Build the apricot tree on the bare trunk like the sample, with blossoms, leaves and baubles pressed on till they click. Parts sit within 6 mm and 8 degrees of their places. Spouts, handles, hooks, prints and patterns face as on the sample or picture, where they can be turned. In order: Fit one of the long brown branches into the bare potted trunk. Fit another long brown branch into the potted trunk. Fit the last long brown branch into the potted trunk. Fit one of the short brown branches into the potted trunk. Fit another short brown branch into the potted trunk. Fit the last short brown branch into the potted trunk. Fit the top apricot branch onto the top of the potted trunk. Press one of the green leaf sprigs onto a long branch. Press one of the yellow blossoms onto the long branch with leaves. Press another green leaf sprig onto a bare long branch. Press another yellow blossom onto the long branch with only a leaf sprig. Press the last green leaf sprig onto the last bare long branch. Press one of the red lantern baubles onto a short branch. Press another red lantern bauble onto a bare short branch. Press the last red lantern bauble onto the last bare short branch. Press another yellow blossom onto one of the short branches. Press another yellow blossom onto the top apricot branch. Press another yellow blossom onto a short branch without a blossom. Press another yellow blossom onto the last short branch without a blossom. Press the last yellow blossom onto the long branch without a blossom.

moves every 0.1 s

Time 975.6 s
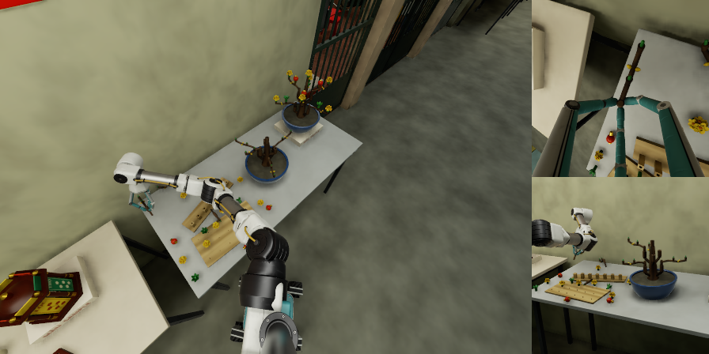C558 R346737348487594468580529552010t500488698i510506699m491506698e443689348 E417558

R502473499e494479488
R502468499e493475489
R501469499e494475490
R501473498m515491494e495476491
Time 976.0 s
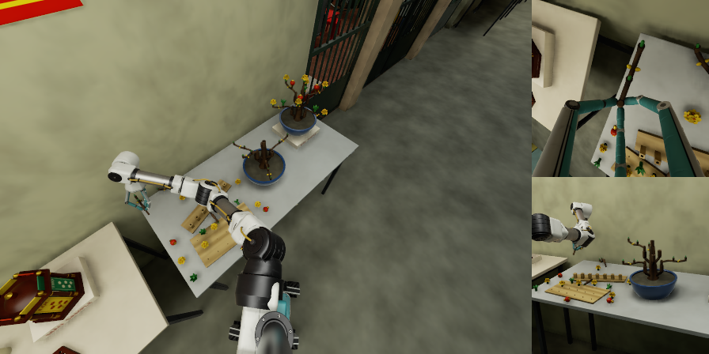C558 R342735348487594468580529552010t500488698i510506699m491506698e437690345 E417558

R501475498e496476492
R501475498e496476492
R501475498e496476493
R502478499e496477493
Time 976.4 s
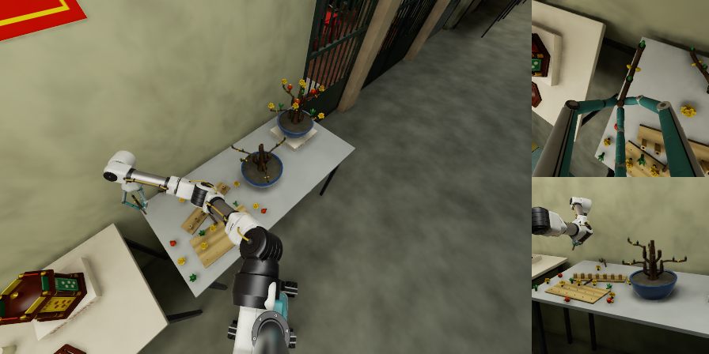C558 R338735348487594468580529552010t500488698i510506699m491506699e433690343 E417558

R502478499e497476494
R502476499e496475493
R501474498e496474493
R501474498e496474493
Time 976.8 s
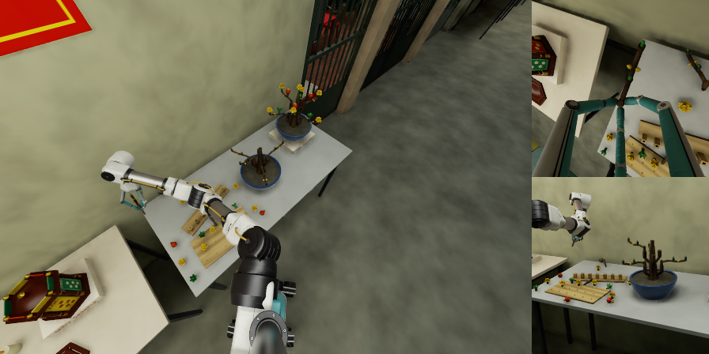C558 R336735349487594468580529552010t500488698i510506699m491506699e430691341 E417558

R501474498e496473494
R501474499e496473494
R501475499e496474494
R501475498e495475494
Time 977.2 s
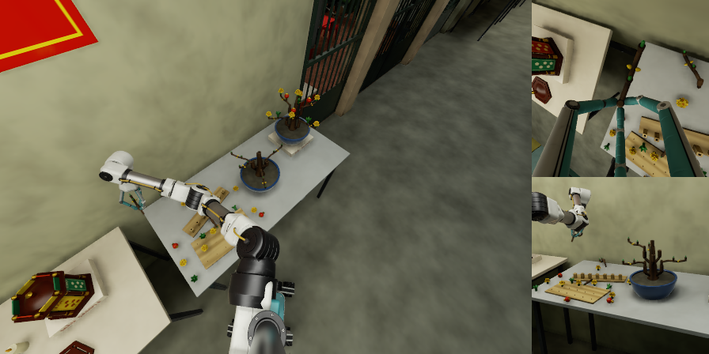C558 R335735349487594468580529552010t500488698i510506699m491506699e428692339 E417558

R502475498t501512496i480486490m515492494e496476494
R502475498e495475494
R502474498e495474493
R501474498e494473492
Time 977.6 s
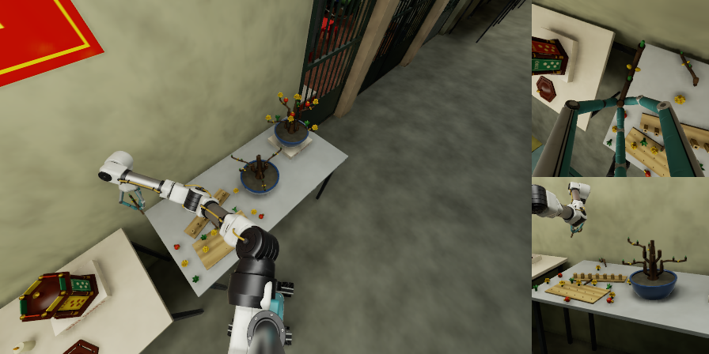C558 R334736349487594468580529552010t500488698i510506699m491506699e427693338 E417558

R501476498e494474491
R502480499e494477491
R502487499e494485491
Re494491493
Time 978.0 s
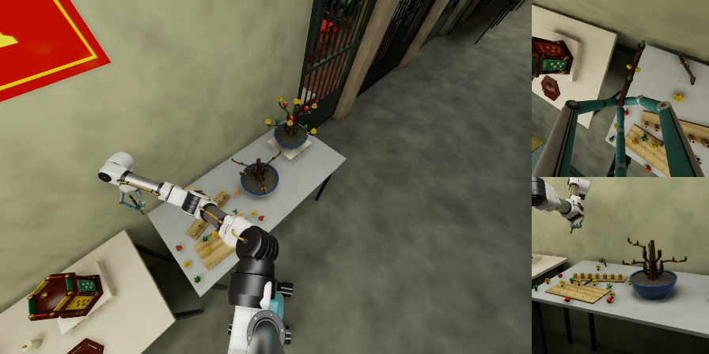C558 R334737349487594468580529552010t500488698i510506699m491506699e425694335 E417558

hold
hold
hold
R506501496501500501500
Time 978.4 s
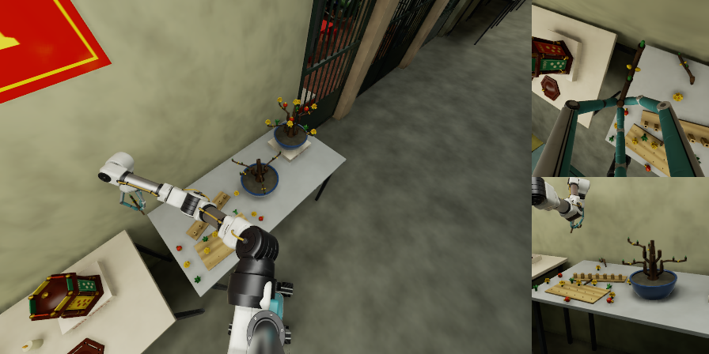C558 R334738349487594468580529552010t500488698i510506699m491506699e424695333 E417558

R511507494502499502500t501512496m514492495
R519515492503499503500
R526522490505498504500
R533530487507497506500
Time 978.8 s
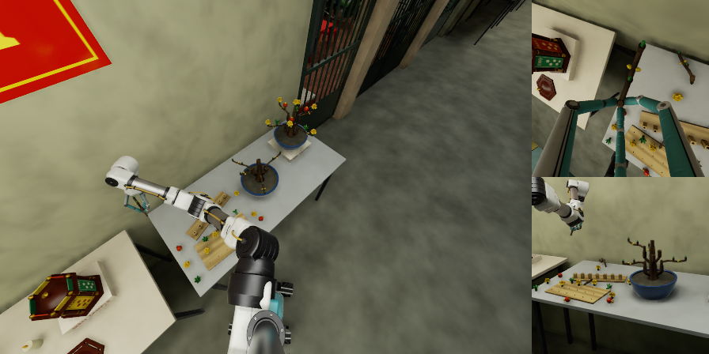C558 R339742348484594471579530554010t500488698i510506699m491506699e431704334 E417558

R539536484509495507500
R543539483510495509500
R545541482511494509500
R546541482513494510500
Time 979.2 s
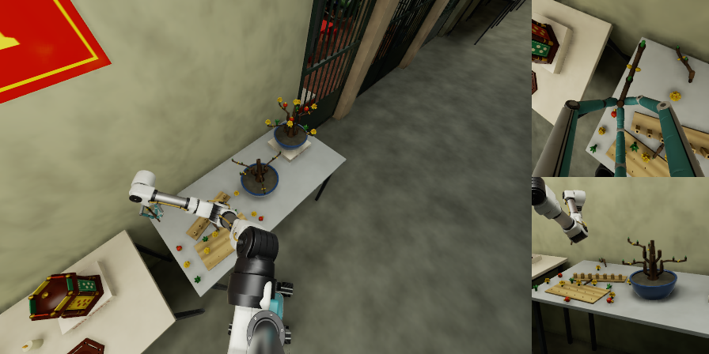C558 R351756343476595481573530561010t500488698i510506699m491506699e450723333 E417558

R546541482514494509500e572538497
R547540481514494509500e574532496
R547539481513494509500e575526494
R549537480512494508500t501512496i479486489m513492494e576522491
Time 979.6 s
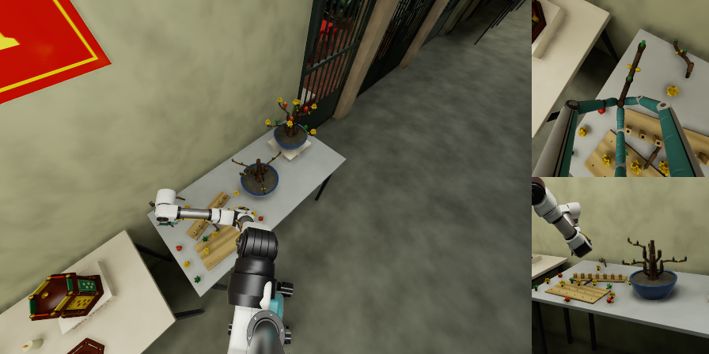C558 R366770339467594494565527571010t500488698i510506699m491506699e474735332 E417558

R550533480512495508500e575516489
R547527481511496506500e568511489
R542521483509496505500e559506489
R533515486506497503500e546503491
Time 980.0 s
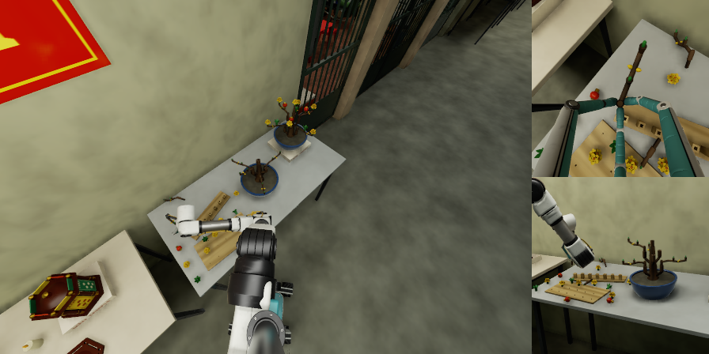C558 R380780333459591504559523578010t500488699i510506699m491505699e497740328 E417558

R525510490504498502500e534501494
R515505494e520500497
Re509500499
R503500498
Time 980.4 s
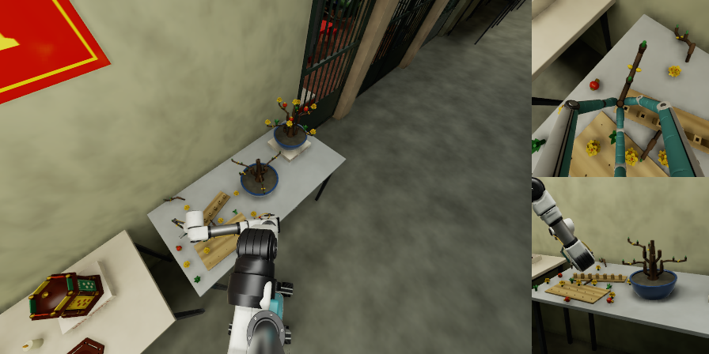C558 R386783331457590507557521579010t500488699i510506699m491505699e506740326 E417558

hold
hold
hold
R504504504500501501500
R508509508
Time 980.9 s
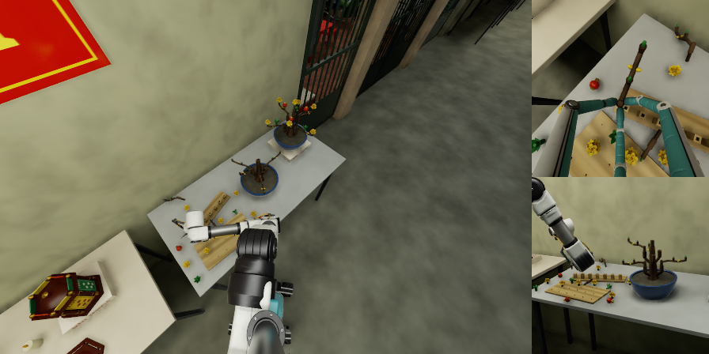C558 R387783331457590507557521579010t500488699i510506699m491505699e506740326 E417558

R510513510
R509513508
R505511504
R502509501
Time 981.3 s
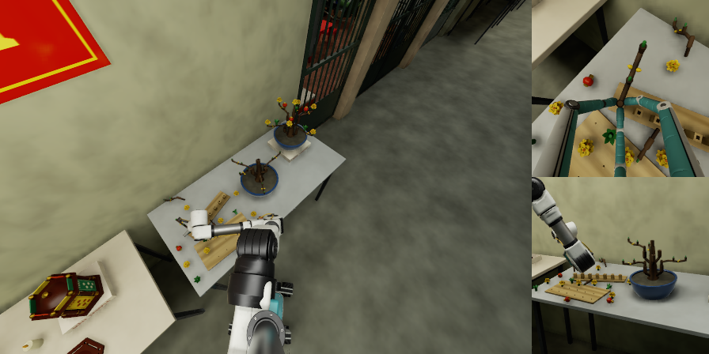C558 R389787334457590507558522579010t500488699i510506699m491505699e510740325 E417558

R501508499t501513496i480485490m513494495e503499501
R501507499
R501507499
R501506499t501511496i483487491m511495496
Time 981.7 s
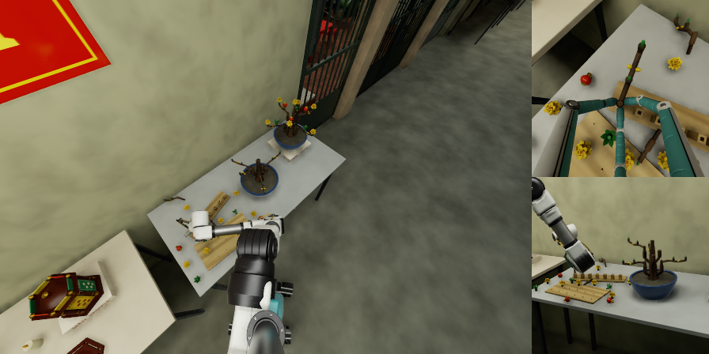C558 R389791335457590507558521579010t500488699i510505699m491505699e511740325 E417558

Rt501509497i486489493m508497497
R500501499t501509497
Rt501509497i484488492
Rt501509497m508496497
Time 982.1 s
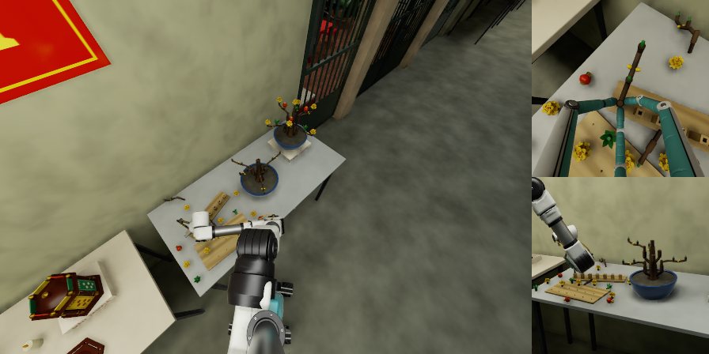C558 R389792335457590507558521579011t500488699i510505699m491506699e511740324 E417558

hold
hold
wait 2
R500499499
hold
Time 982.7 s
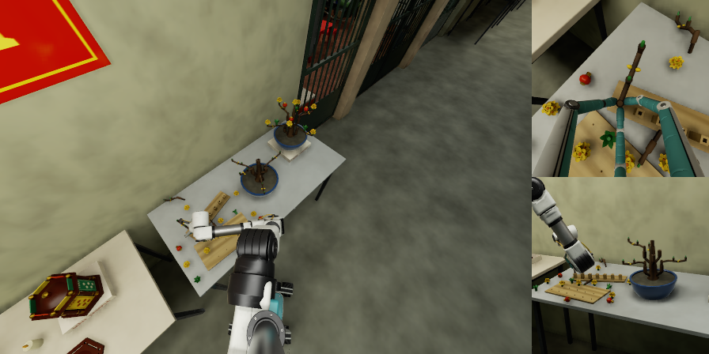C558 R389792335457590507558521579011t500487699i510505699m491506699e511740324 E417558

hold
R500503499t501511497i482487491m512494496
R500508499t501512496i481486490m512494495
R500512499t501512496
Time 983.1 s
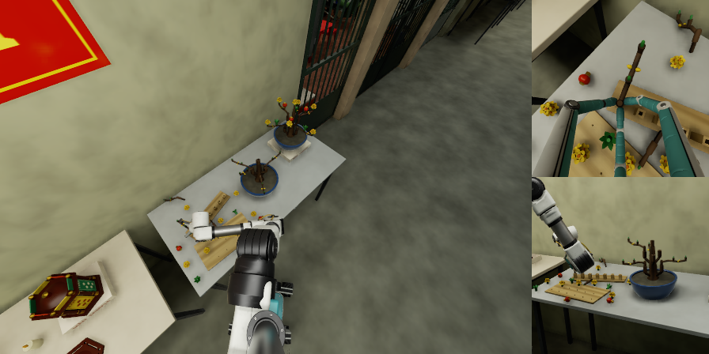C558 R389794335457590507558521579010t500487699i510505699m491505699e510740324 E417558

R501513499t501512496m512494495
R501514499t501512496
R501513499
R500511499
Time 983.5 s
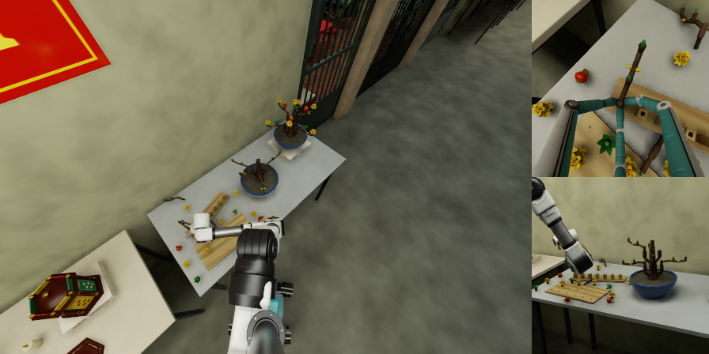C558 R389798335457590507558522579010t500487699i510505699m491505698e511741323 E417558

R500508498t501513496i480486490m513494495
R500508498t501515495i478485489m515493494
Rt501517494i476484488m518492494
Rt501518493i475483487m519491493
Rt501518493i475484488m518491493
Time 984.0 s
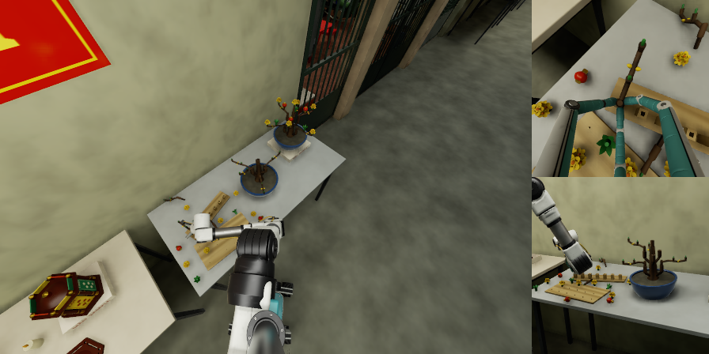C558 R388799336456590508558522579010t500487699i510504698m492505698e510741323 E417558

Rt501518493
Rt501517494
R500504499
R499500499t501517494e500497505
R499498500499500499500t501509497i487492495m509496497
Rt500501500i500500501m501500500
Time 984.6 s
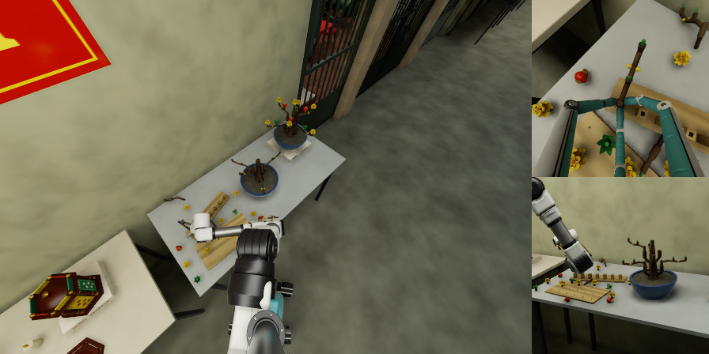C558 R388799335457590507558522579010t500487699i510505699m491505698e510741323 E417558

Rt500499500i501500500m499500500
R499499499t500499500i501500500m499501500
hold
hold
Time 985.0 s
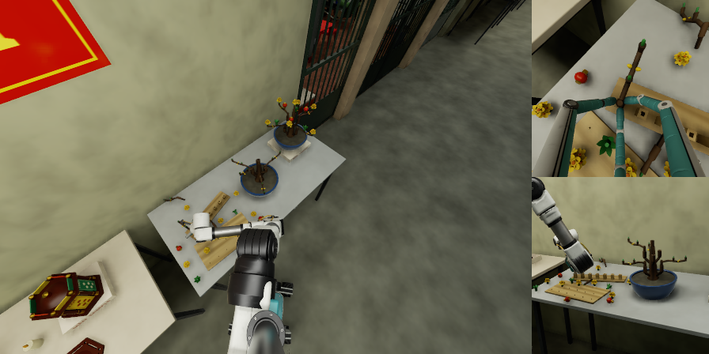C558 R388799335457590507558522579014t500485699i512506699m490506698e510741323 E417558

hold
R500498499i500499499
R499498499t500500499
hold
hold
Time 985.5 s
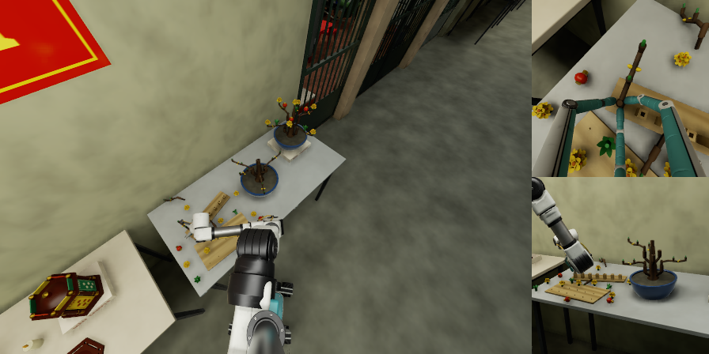C558 R388798335457590507558522579015t500485698i513506699m490506698e510741323 E417558

Rm501499499
hold
Ri499499499
R501497499
R503491499t500498501i499501500m498501501
R505484498500499500500t500500501i496500499m501500500
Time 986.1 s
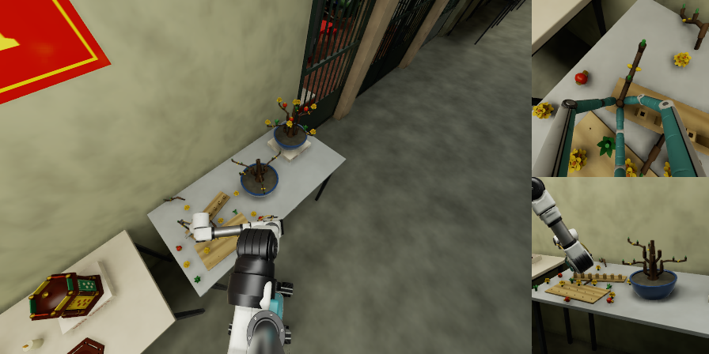C558 R388798335457590507558522579015t500484698i512506698m490505698e510741323 E417558

R506478498502495497500t500498500i500501500m498502501
R505475498503489494500t500494500i507504501m493505501
R501476499506480489500t500491501i511506502m488507502
R498479500506472484500t500492501i510506501e467475548
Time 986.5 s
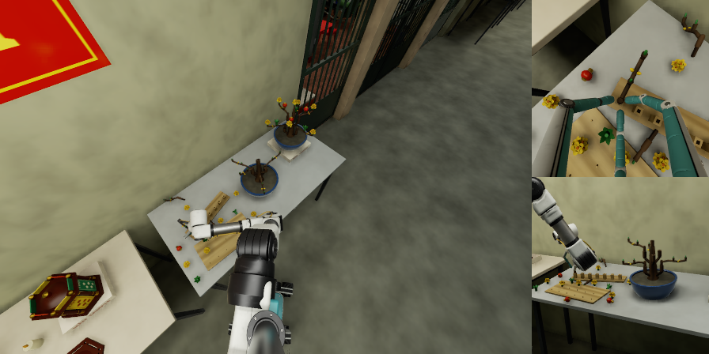C558 R390791335461592505550516585028t500478699i517510699m483510699e508738330 E417558

R496483501506466481500
R495485501505463481500
R495486501503462481500
R494486500501462482500
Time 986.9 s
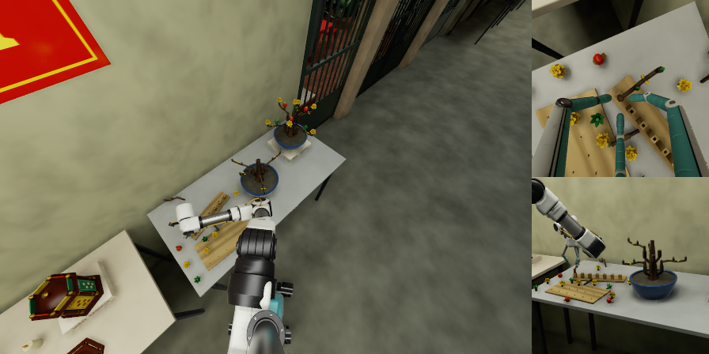C558 R390787335478598501519504598039t500474700i523513699m478513700e493728344 E417558

R493488501499462482500
R493492501497463483500
R494497501496466485500
R496503500495470488500
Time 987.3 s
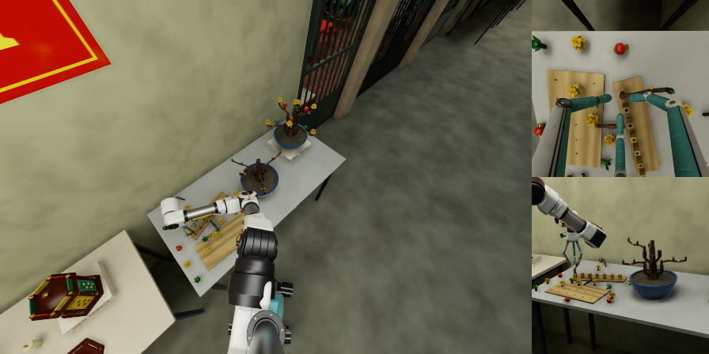C558 R389784335503600494472506596039t500474700i523513699m478513700e478721349 E417558

R498506499495477491500
R499506499496483493500
R500504499497490496500
hold
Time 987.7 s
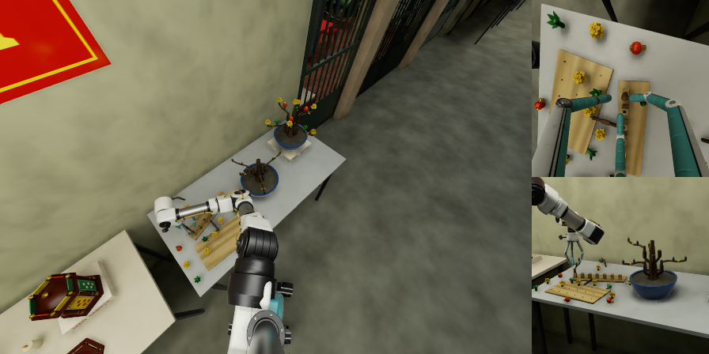C558 R389786335514599491451515586039t500474700i523513699m478513700e470719349 E417558

hold
hold
hold
R498505499501500500500
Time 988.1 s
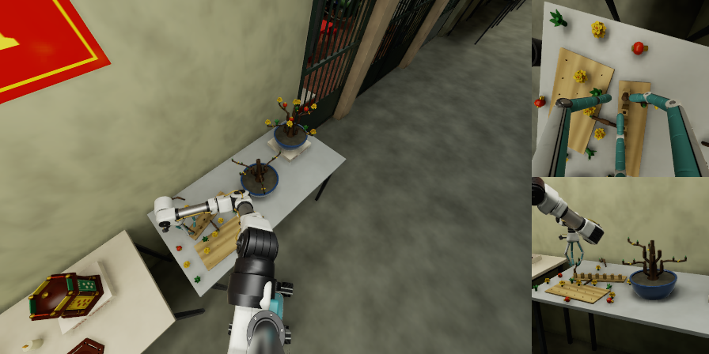C558 R389786335514599491450515585039t500474700i523513699m478513700e470719349 E417558

R496512500
R496519499
R498521499t500502500i498499500m502499500
R500520499t500504499i495497499m506497498
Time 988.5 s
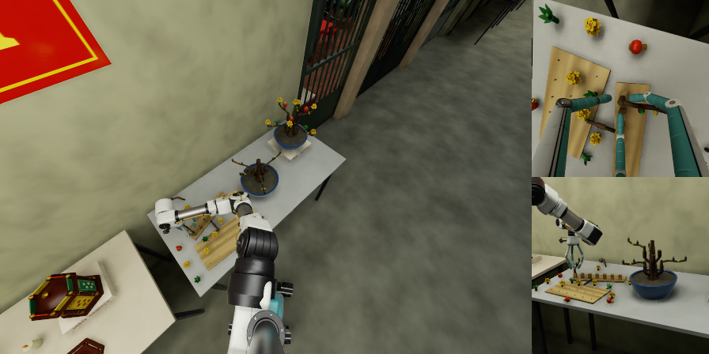C558 R387793335515599491450515585037t500475700i522513699m479512700e469720347 E417558

R502517499t500502500i499499500m502499500
R501512498t500501500i499500500m501499500
R501508498t500505499i494497499m506496499
Rt500502500i499500500m501499500
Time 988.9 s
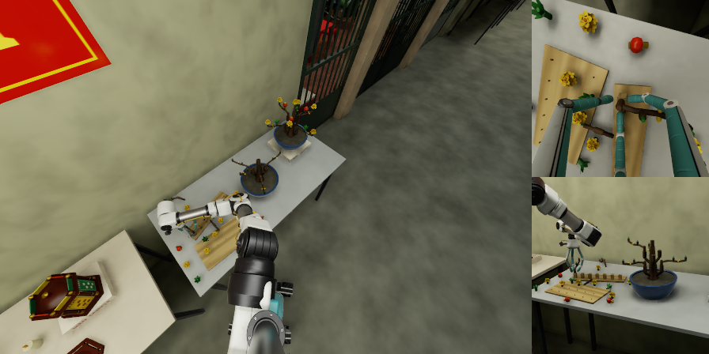C558 R388797335515599491450515585027t500479699i517510699m484509699e469722346 E417558

Rt500503499i496498499m504498499
Rt500499501i502501501m497502501
Rt500501501i499499501m501500501
Rt500503501i498498501m503498501
Rt500505500i496498500
Rt500506500i496498500m505497500
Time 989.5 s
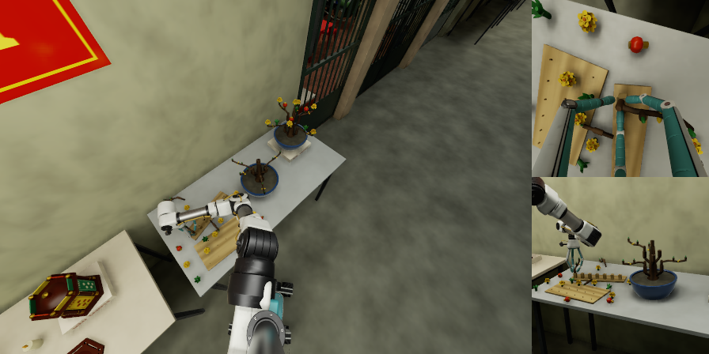C558 R388797335514599491450515586023t500482700i516509699m485508700e469722346 E417558

R501499499t500505500i496498500m505497500
Rt500505500i496498500m505497500
Rt500505500i496497500m504498500
Rt500501499i496497500m500500499
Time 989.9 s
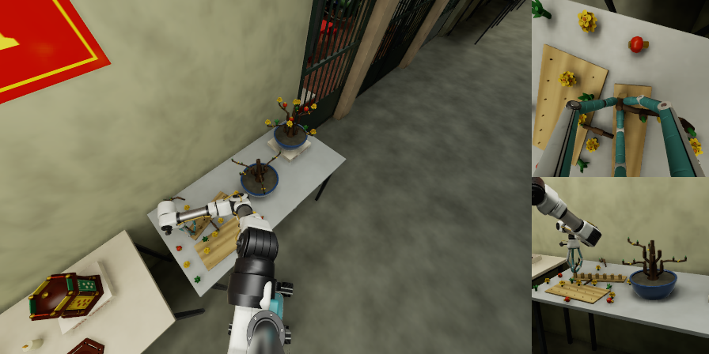C558 R388797335514599491450515586012t500487700i511507700m490506700e469722346 E417558

Rt500504498i496498498m506497497
Rt500509496i490494495m513492494
Rt500512496i487493494m516491494
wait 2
R501491499i488492495m513491495
R501484500
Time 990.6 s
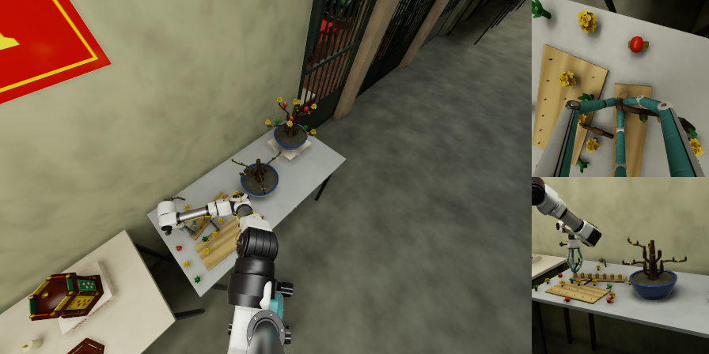C558 R388798335514599491450515586010t500489699i510506699m491506699e469722346 E417558

R502472504
R505465510500501500500
R510463525500503500500e509475525
R516465540500505500500e516466534
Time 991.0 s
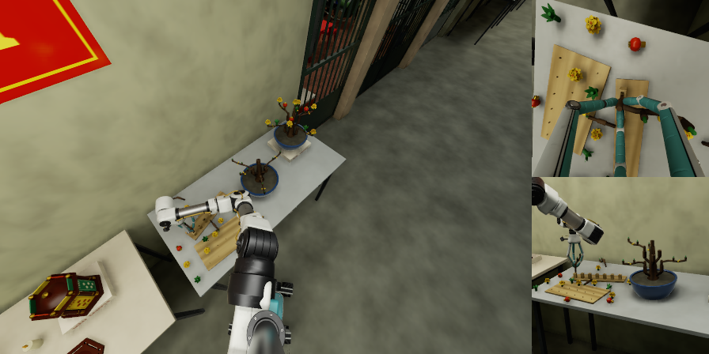C558 R389787338514599491451515586010t500489699i510506699m491505700e471718350 E417558

R521469553500506500500e521463536
R523471558500507500500e524466531
R524474560501508500500
R523475561501509500500
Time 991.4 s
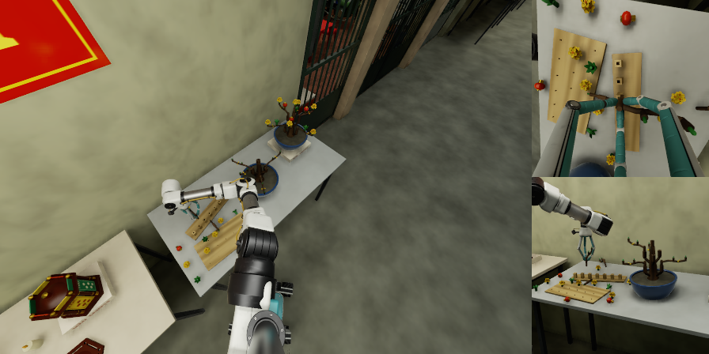C558 R395778357513599491458514590010t500489699i510506699m491505700e478706361 E417558

R523476560501510500500
R524476559501510500500
R527476558501510501500
R529476558501510501500
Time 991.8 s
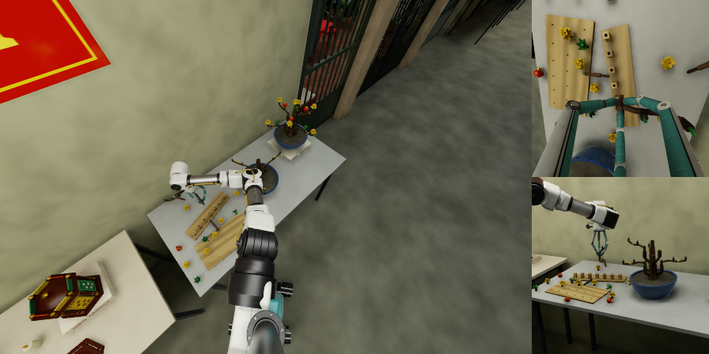C558 R403770377512599490469513594010t500489699i510506699m491505700e486697367 E417558

R532475556501511501500
R535475554501511500500
R539474551501511500500
R542473548501512500500
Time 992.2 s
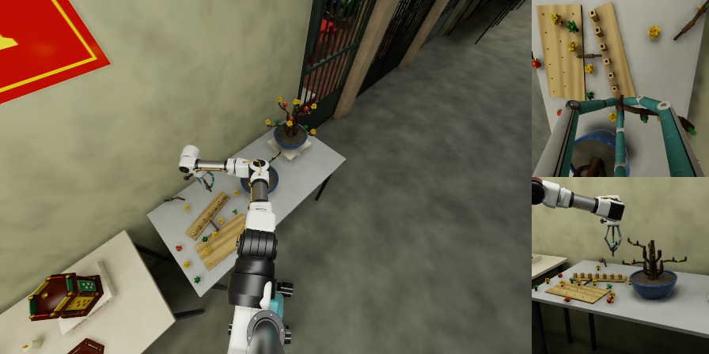C559 R414763396510599489481513597010t500489699i510506699m491505700e494686372 E417558

R546472545501512500500e528471507
R548472541501512500500e528485502
R550472538501511500500
R553472534501511500500
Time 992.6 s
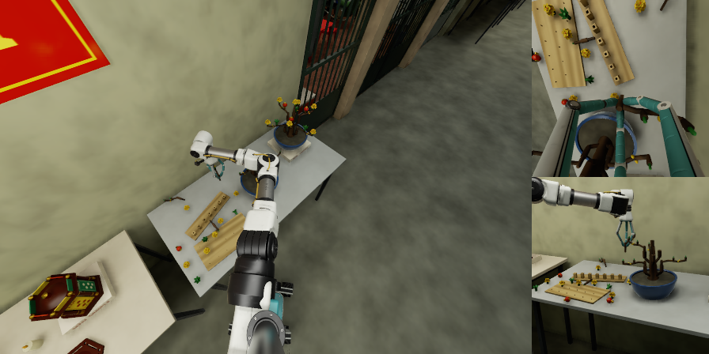C559 R427755409508599489493512599010t500489699i510506699m491505700e504680373 E417558

R555471532500511500500t500512496i485491494m515490493
R558471529500511500500t500513495i483490493m517489492e525505494
R559472526500511500500t500515495i482489492m519488491e526496496
R560472524501510500500e529488497
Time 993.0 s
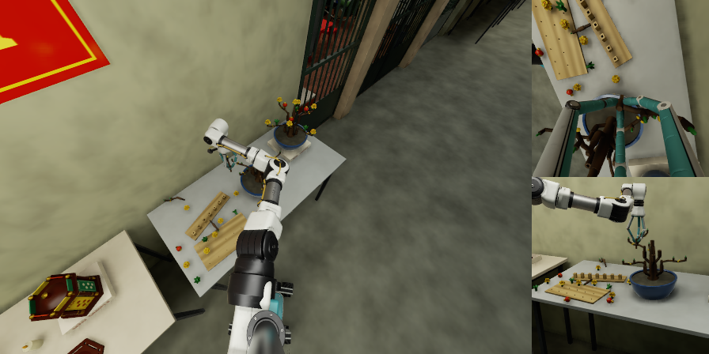C559 R447745422505599487508512599009t500489699i510506699m491505699e514684370 E417558

R560472522501509499500i482489492e526487497
R560473522500509499500e521491496
R561474522500509499500t500513496i484490493m517488492e515495497
R560476522500508500500t500511497i486491494m515490494e511497498
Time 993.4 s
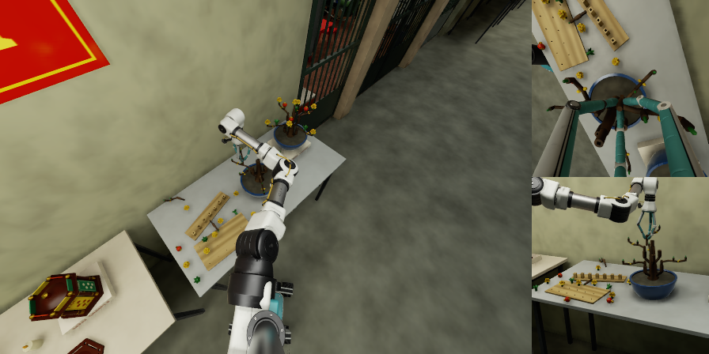C559 R464737429504599487517512598009t500489699i510506699m491505699e522682368 E417558

R556481520500507499500m514490494
R548486517500506499500
R535496512500504499500t500513496i485491494m516489493
R522504507500503499500t500511496i487492494m514490493
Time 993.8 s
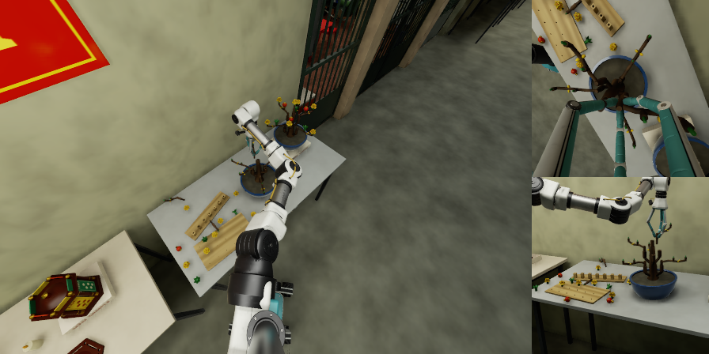C559 R482732436502599487525512596009t500489699i510506699m491505700e526682366 E417558

R511506503t500510496m513491494
Ri487492495
R501500498
hold
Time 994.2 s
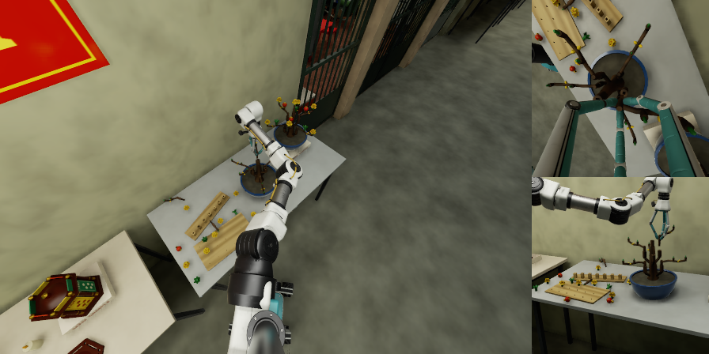C559 R487734438503599486527512595009t500489699i510506699m491505699e526683366 E417558

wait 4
R499498498
hold
hold
R498503497503500500500
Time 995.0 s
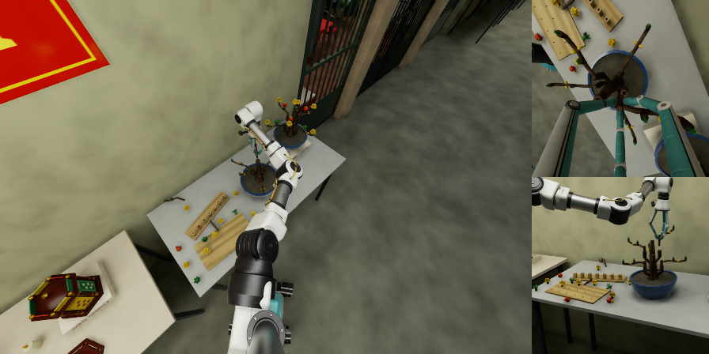C559 R487733438503599487527512596010t500489699i510506699m491505699e526683366 E417558

R498508496505500499500
R498512496505500499500
R498512497504500499500
R498510498
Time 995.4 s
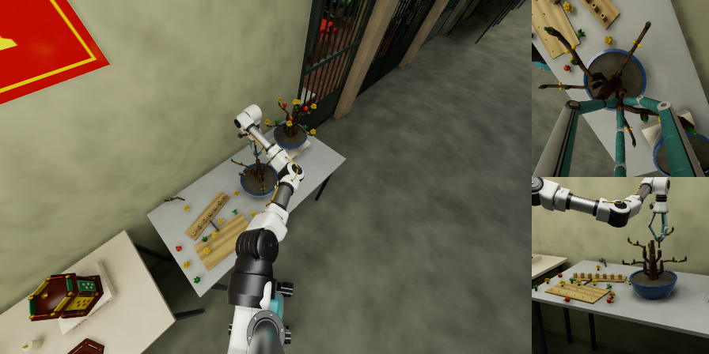C559 R486737437504600491527507596010t500489699i510506699m491505699e528685364 E417558

R499508498
R500507498
R500507498
R500507498
